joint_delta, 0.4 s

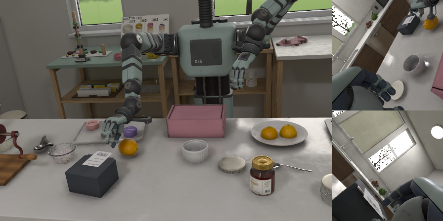R joints 111 15 20 71 11 43 -16, 764 -265 89, 69 -15 -71, 69 -14 71, 15, tips 13 20 104, 13 59 105, 5 36 62, -8 34 56. L joints 156 33 30 113 24 -9 -36, 530 157 203, 11 -6 -99, -90 42 -13, 20, tips 13 -23 104, 17 -56 106, 4 -55 105, -10 -56 102. Torso joints 739. Base. Camera 1788 195 655, -89 -22 -39, -20 97 -10

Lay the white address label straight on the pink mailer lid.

R432475500354482424494500t500500500i500500500m500500500r500500500 L501500500501500500500500t500500500m500500500r500500500 B500500500
